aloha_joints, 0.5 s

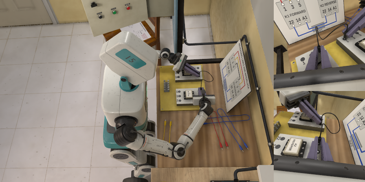R joints 49 5 -65 71 -94 47 -50, 469 207 68, 0 85 -53, 100 0 0, 10. L joints -27 33 19 119 -116 42 -31, 458 336 59, 80 -32 -50, -37 -93 -1, 10. Torso joints 360. Base. Camera 256 -806 1708, -10 53 -84, 99 2 -11
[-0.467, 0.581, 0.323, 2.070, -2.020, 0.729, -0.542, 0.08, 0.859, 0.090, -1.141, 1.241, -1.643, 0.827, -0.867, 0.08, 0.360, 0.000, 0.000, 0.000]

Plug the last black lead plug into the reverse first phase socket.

[-0.448, 0.593, 0.322, 2.086, -2.065, 0.782, -0.482, 0.00, 0.832, 0.085, -1.139, 1.199, -1.623, 0.817, -0.929, 0.00, 0.359, 0.000, 0.000, 0.000]
